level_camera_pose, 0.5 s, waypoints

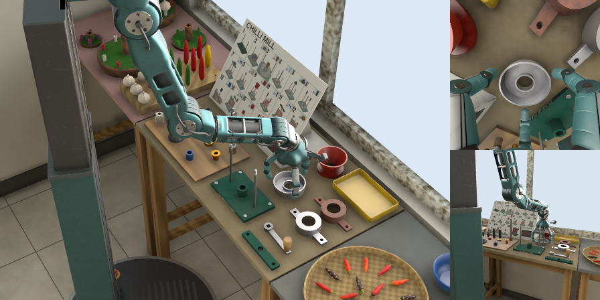R 192 1555 1544, 0 100 0, -76 0 -65, 104, tips 0 -60 152, 52 30 153, -52 30 153. Base. Camera 1590, 0 68 73, 100 0 0
R548889636500600500424500435104t500500500i500500500m500500500 B500500500

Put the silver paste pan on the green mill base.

R548892636500600500424500435086t500510500i495497499m509495500
